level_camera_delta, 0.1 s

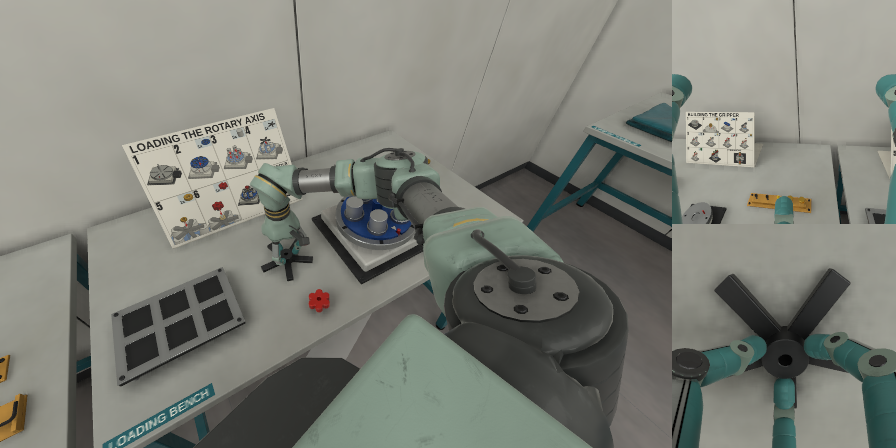R -136 642 514, 1 100 0, -96 1 -29, 35, tips 0 -24 147, 23 13 147, -22 13 147. L -555 40 -55, -64 7 76, 67 -43 61, 142, tips 0 82 147, 71 -41 147, -71 -41 147. Base. Head -46 46. Camera 675, 0 72 70, 100 0 0

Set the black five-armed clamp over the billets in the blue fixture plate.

R499507500500500500484t500501500i499499500m505497500 L500500500500500500500 B500500500 E501500
